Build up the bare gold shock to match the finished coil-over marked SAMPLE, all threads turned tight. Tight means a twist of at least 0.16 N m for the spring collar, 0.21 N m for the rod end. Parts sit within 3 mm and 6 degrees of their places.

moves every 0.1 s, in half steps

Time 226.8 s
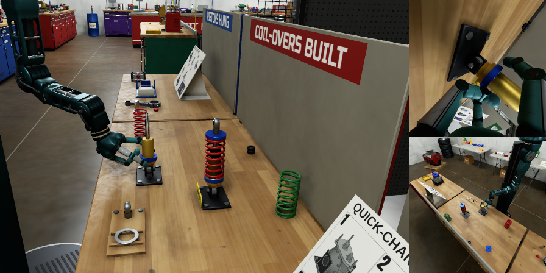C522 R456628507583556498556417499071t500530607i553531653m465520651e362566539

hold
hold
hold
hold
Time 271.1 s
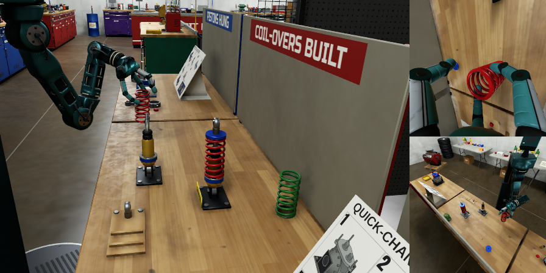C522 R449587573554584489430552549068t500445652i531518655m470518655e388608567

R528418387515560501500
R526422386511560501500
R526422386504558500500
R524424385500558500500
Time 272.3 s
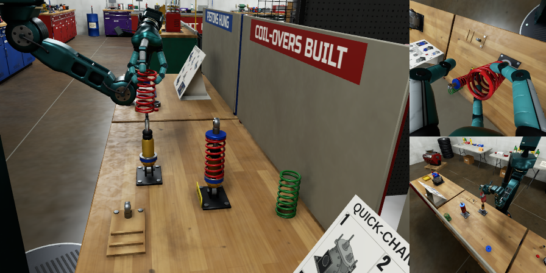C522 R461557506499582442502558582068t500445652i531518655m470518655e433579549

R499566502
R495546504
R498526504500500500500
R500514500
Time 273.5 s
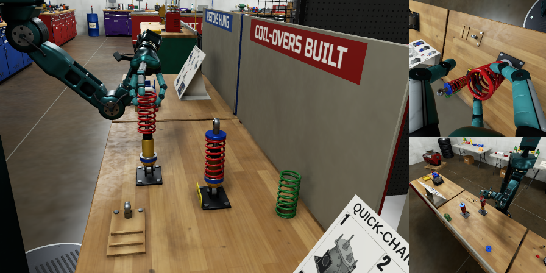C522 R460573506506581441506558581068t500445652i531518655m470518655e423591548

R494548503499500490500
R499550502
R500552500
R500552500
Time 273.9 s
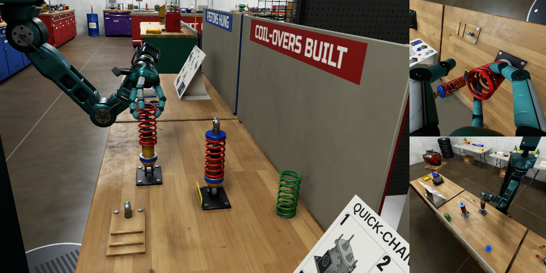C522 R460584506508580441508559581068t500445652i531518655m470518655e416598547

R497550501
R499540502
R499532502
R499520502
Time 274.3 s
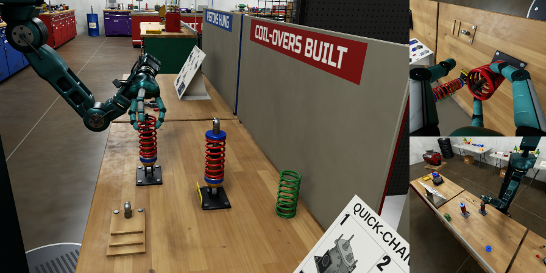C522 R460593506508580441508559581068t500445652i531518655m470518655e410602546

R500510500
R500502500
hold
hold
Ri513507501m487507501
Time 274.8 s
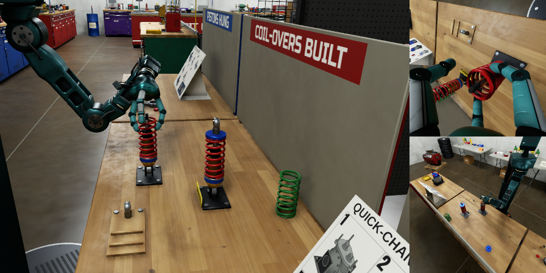C522 R460593506508580441508559581068t500445652i531518655m470518655e409603546

Ri514508501m486508501
Ri514508501m486508501
R500502500i510506499m489506499
Ri506504498m493504498
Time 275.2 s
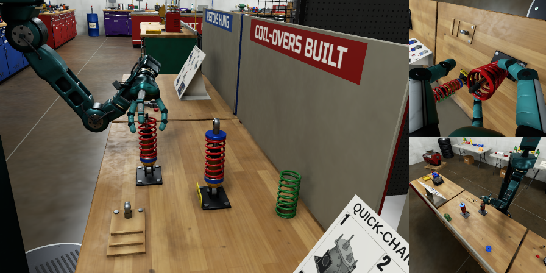C522 R460594506508580441508559581091t500445652i546527655m454526655e409603546

Ri503502497m496502497
hold
hold
hold
hold
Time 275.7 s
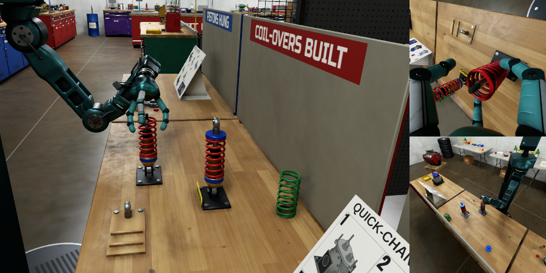C522 R460594506508580441508559581095t500445652i548528653m452528653e409603546

R499482518t500501500i499500500m501500500
R502462538500498500500t500507499i491495499m509495499
R510444556504486502500t500502500i498499500m502499500
R521442569508472502500t500506500i493496500m507496500
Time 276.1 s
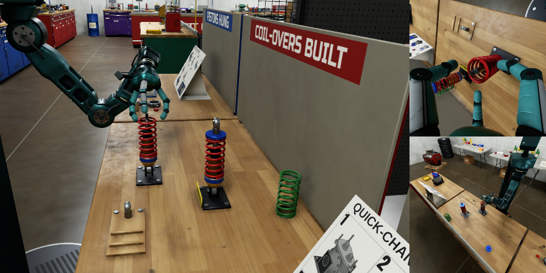C522 R461586515511581443502557582085t500448652i544525652m456525652e413600550

R541458587515456501500t500499500i502501500m498501500
R560480602520444502500t500499500
R573504608518438501500
R576518610516436500500
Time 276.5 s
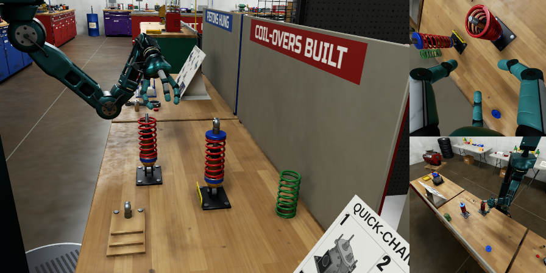C522 R474583536529587461469547582087t500448652i545526652m455526652e417595559

R575530608513438498500
R578536607509438496500
R576544606506440494500
R576546606504442493500
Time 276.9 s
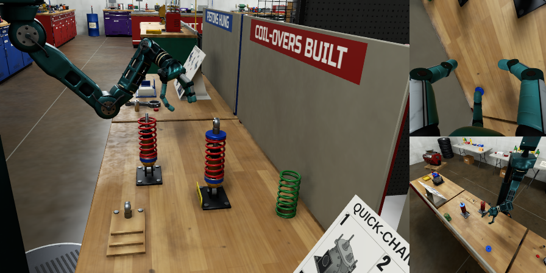C522 R490590559543588480438545564088t500448652i545526652m455526652e414596562

R576550603499442493500
R577554604497444494500
R576558603493444492500
R575558600491446491500
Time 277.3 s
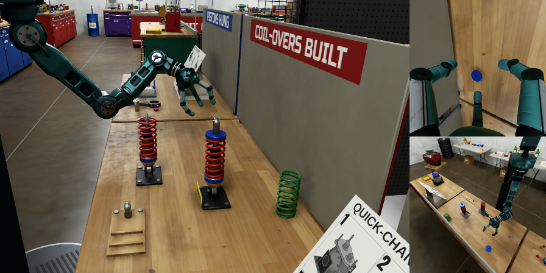C522 R505601581551586495420550533088t500448652i545526652m455526652e413596564

R574564598488446489500
R572570594486448488500
R564574579487454491500
R553570561489460492500
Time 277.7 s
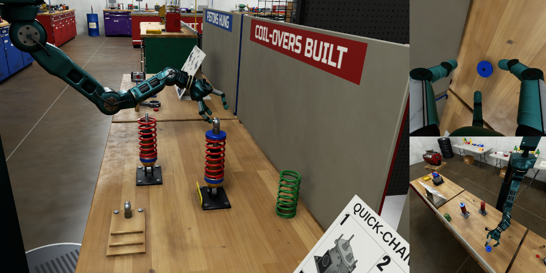C522 R519614599556583505417556500088t500448652i545526652m455526652e415593566

R537556536492472493500
R522542519496482495500
R511526508497490496500
R505516503499494497500
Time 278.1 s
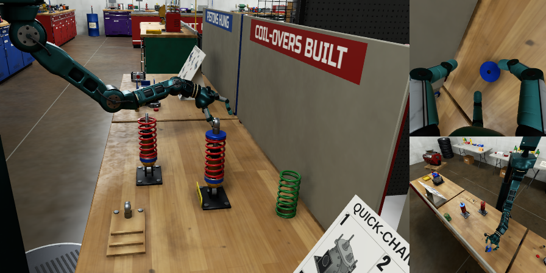C522 R524622604557581509420558488088t500448652i545526652m455526652e418591566

hold
hold
hold
R507524499
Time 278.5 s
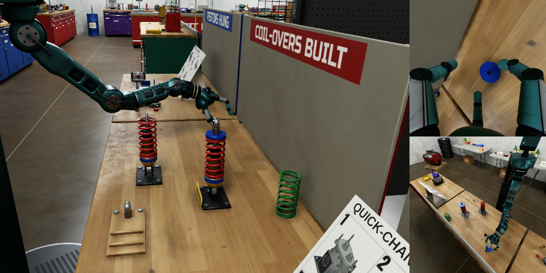C522 R524622603558581509420559487088t500448652i545526652m455526652e418591566

R515546501
R517552502
R514542503
R508530502
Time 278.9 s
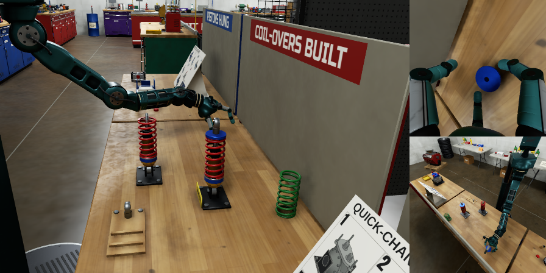C522 R527632604558581509420558487088t500448652i545526652m455526652e421588567

R504516502
hold
hold
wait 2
Ri490494501m510494501
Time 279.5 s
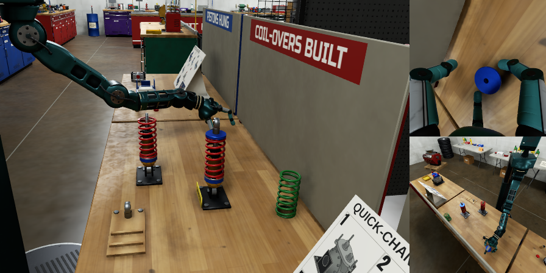C522 R527634604558581509420558487088t500448652i545526652m455526652e422586567

Ri491495501m509495501
Ri491495501m509495501
Ri491495500m509495500
Ri491495500m509495500
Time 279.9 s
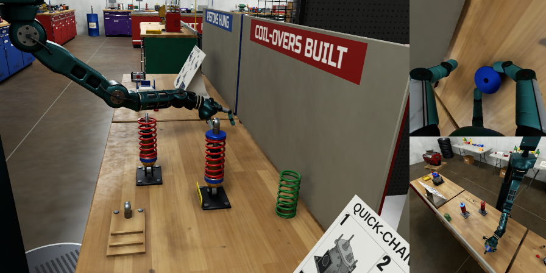C522 R527634604558581509420558487074t500448652i536521653m464521653e422587567

Ri491495500m509495500
Ri490494499m510494499
hold
hold
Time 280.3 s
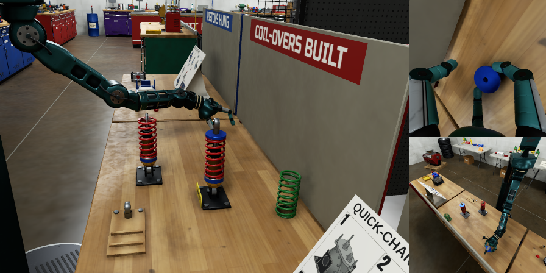C522 R527634604558581509420558487073t500448652i535520655m465520655e422587567

R501498498
R501490498e498490499
R500478500e500476500
R499462502e500462500
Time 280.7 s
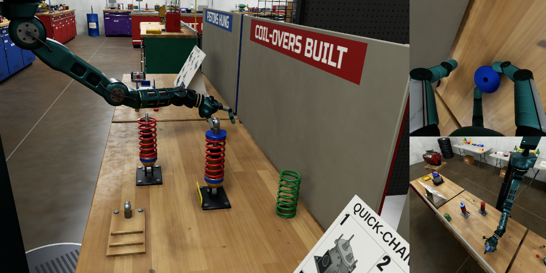C522 R527631604558581509420558488073t500448652i535520655m465520655e422584567

R499452502e498458499
R498444499e496460498
R500448500e498460499
R500454500e498460499
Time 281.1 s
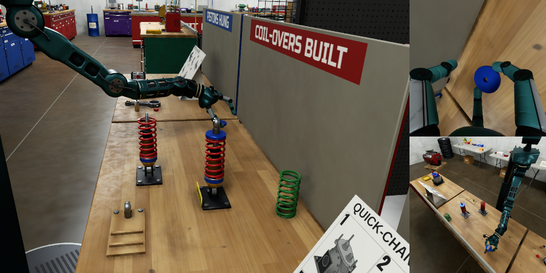C522 R527620604558581509420559487073t500448652i535520655m465520655e421576567

R500460500e500460500
R500460500e498460499
R498460499e500460500
R500458500e498458499
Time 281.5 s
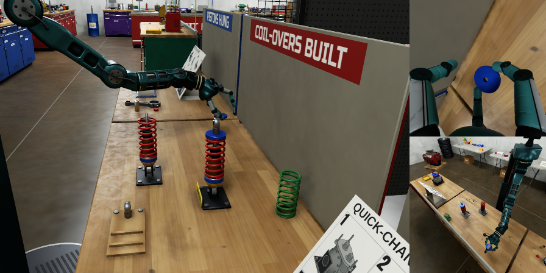C522 R527612604558581509420559487073t500448652i535520655m465520655e421568567

R500458500e500458500
R500458500e500458500
R500460500e500458500
R500460500e498460499
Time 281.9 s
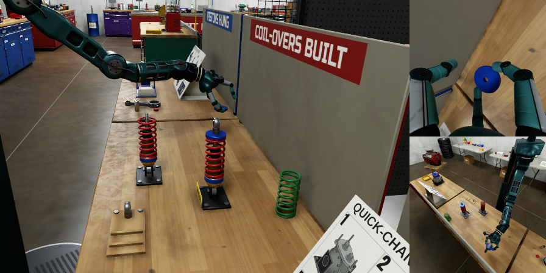C522 R527603604558581509420558487073t500448652i535520655m465520655e421559567

R500460500e498462499
R500460500e498462499
R498462499e498462499
R498462499e500460500
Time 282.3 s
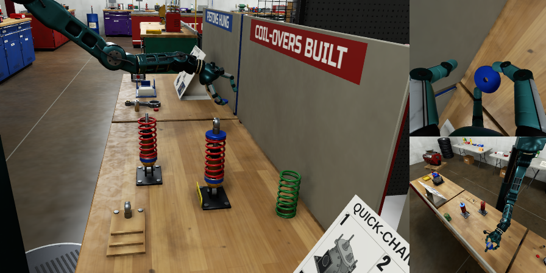C522 R527595604558581509420558487073t500448652i535520655m465520655e421551567

R500460500e500458500
R500464500e500458500
R500472500e502458501
R500486500e502474501
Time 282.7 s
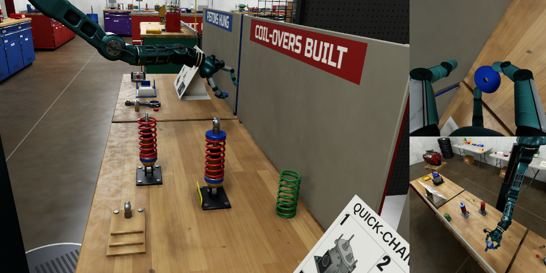C522 R527589604558581509420558487073t500448652i535520655m465520655e421543567

Re500490500
hold
hold
R488494480501506498500
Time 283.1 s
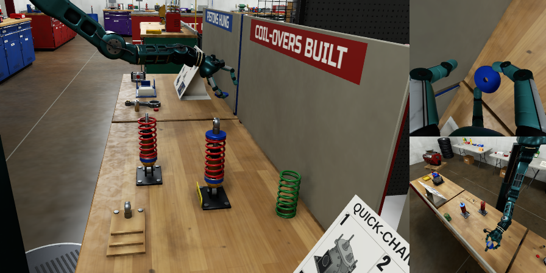C522 R527589604558581509420559488073t500448652i535520655m465520655e422541567

R473490458504512497500
R453486428505518498500
R439478407508522498500
R428476390507526499500
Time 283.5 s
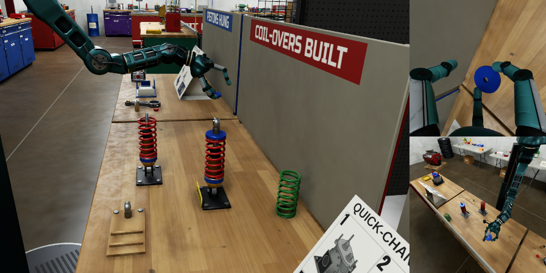C522 R517585588560580505420560501073t500448652i535520655m465520655e411554560

R427476384506526501500
R426474386504524500500
R426474386504522502500
R426474386504522502500
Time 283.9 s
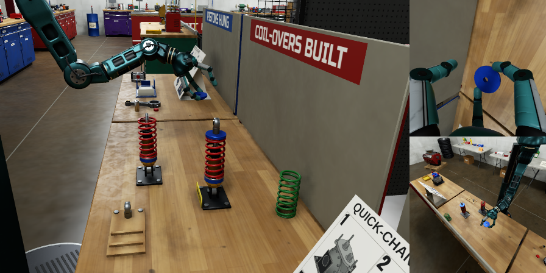C522 R502580564560580498421559517073t500448652i535520655m465520655e396564549

R424474385501522503500
R424474385498522504500
R424472385498522504500
R423474387496520503500
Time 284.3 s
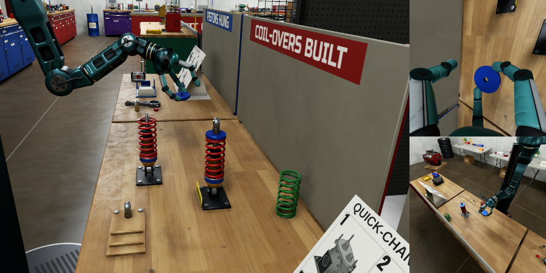C522 R486574540558581490424558528073t500448652i535520655m465520655e384569542

R421476386494520503500
R422480389494522503500
R422482389492524502500
R428494399492524502500
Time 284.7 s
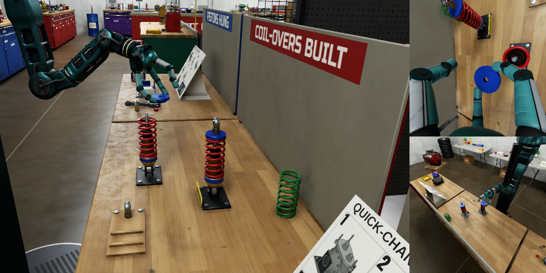C522 R470570517555581478428559536073t500448652i535520655m465520655e373571538

R436506412494522503500
R458520443496516503500
R480526473499510502500
R495524493
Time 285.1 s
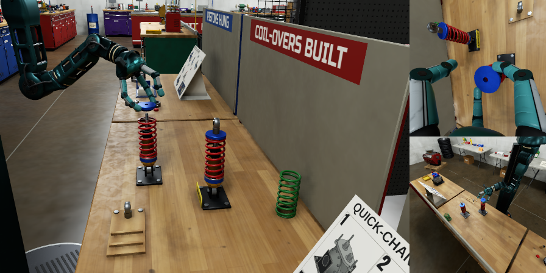C522 R463575507551581472431558542073t500448652i535520655m465520655e365571538

R499514497
hold
R500502500
R500500500
hold
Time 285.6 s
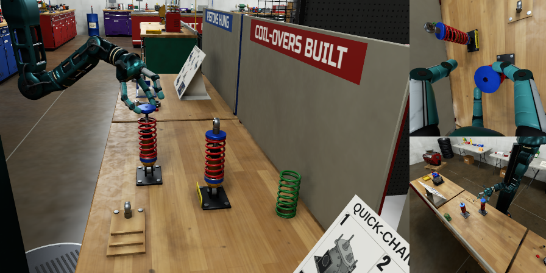C522 R463576507551581472431558543073t500448652i535520655m465520655e364571538

R500502500
R499510502498500499500
R496518503499500497500
R496518503
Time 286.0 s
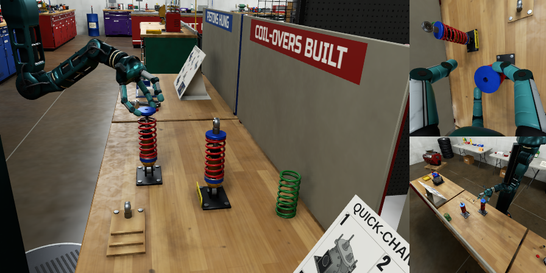C522 R462578507552581471431559542073t500448652i535520655m465520655e362571538

R500514500
R500510500
R500508500
hold
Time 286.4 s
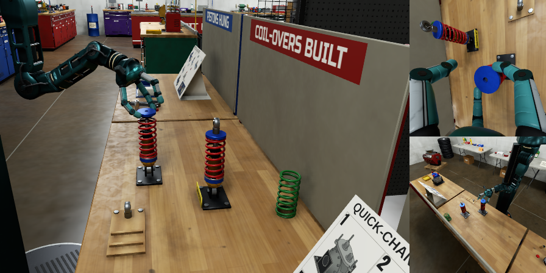C522 R462580507552580471432560542072t500448652i535520655m465520654e361571538

hold
hold
R500492500
R500480500
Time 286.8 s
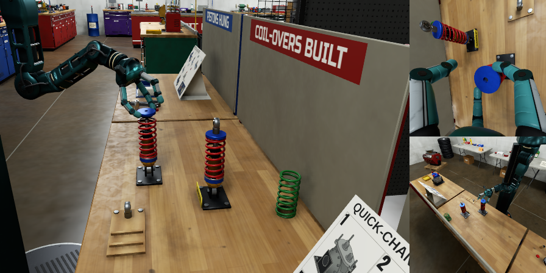C522 R462579507552581471431559542073t500448652i535520655m465520655e361571538

R500478500
R500484500
hold
hold
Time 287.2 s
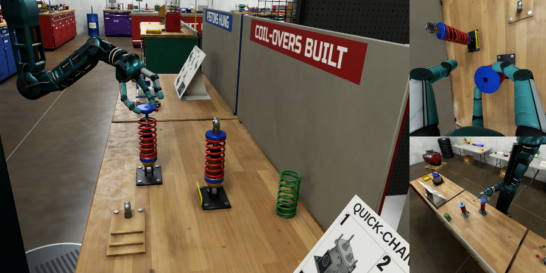C522 R462576507552581471431559542073t500448652i535520655m465520655e363571538

hold
R501508503496502498500
R503516504495502497500
R500520504
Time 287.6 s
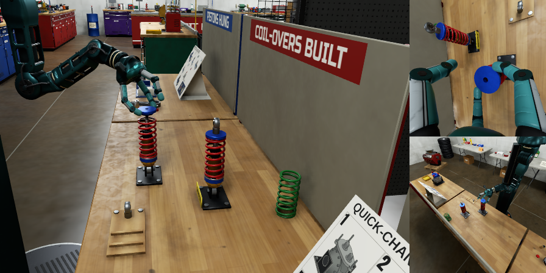C522 R463578508552579469433561542073t500448652i535520655m465520655e362571538

R499516502498500499500
R498512499
R500506500
hold
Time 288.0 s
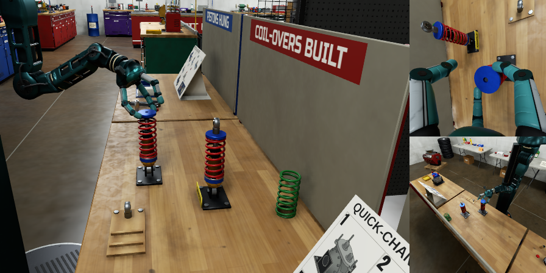C522 R463580508553579469433561541073t500448652i535520655m465520655e360571538

hold
R500500500
hold
R500502500
R498512499
R498522499500498500500
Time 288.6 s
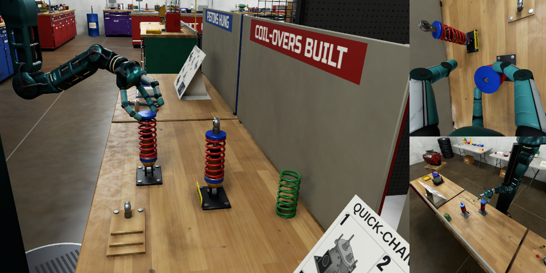C522 R463582508553579469433561541073t500448652i535520655m465520655e359571538

R498520499
R498512499
hold
hold
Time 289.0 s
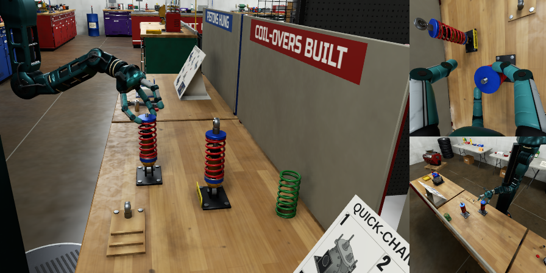C522 R462584508553579469432561541073t500448652i535520655m465520655e358571539

Ri511506500m489506500
Ri514508500m487508500
Ri514508500m486508500
R500502500i509505499m491505499
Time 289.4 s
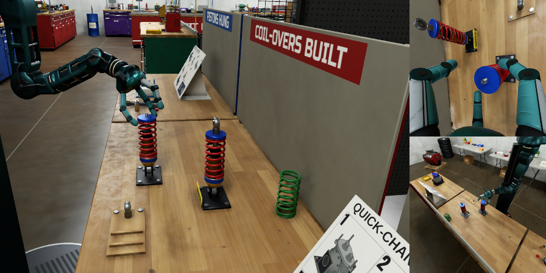C522 R462584508553579469432561541092t500448652i548528655m452528655e358571539

Ri501501498m498501498
Ri498499498m502499498
hold
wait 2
R486482508t500503501i498499500m502499500
